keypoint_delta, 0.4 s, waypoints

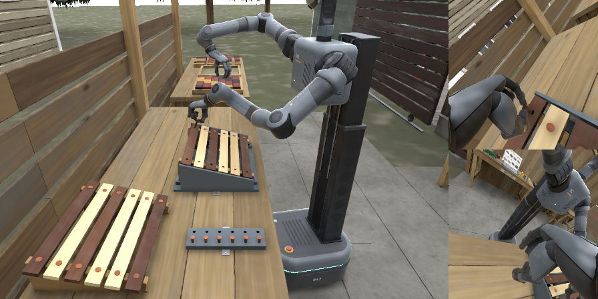R -15 411 1681, 0 100 -1, 87 -1 -49, 43, tips 17 17 124, 26 77 125, 6 76 125, -15 77 121. L -146 560 1356, -24 97 0, 86 21 -47, 1, tips 17 -32 108, 25 -56 109, 6 -44 67, -13 -42 59. Base. Camera 702, 0 47 88, 100 1 0

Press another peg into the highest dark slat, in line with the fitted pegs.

Rt500500500i500500500r500500500 L495517500495498502503500498t502496499i500503499m500500500r500500499 B500500500
